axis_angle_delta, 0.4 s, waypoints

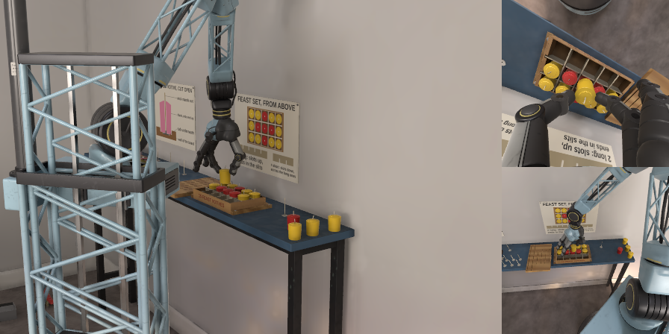R 577 -125 127, 12 -2 -99, 25 97 1, 33, tips 0 -30 176, 30 98 176, 0 27 178, -30 98 176. Camera -1497 -778 609, 94 26 -22, 26 -97 0

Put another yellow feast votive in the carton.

position: 3.8 8.2 -1.1; rotation: 0.04 -0.20 -0.98 2.2; gripper: 1.8; thumb: 0.0 0.8 -0.2; index: 0.0 0.0 0.0; middle: 0.0 -1.2 -0.4; ring: 0.0 0.0 0.0
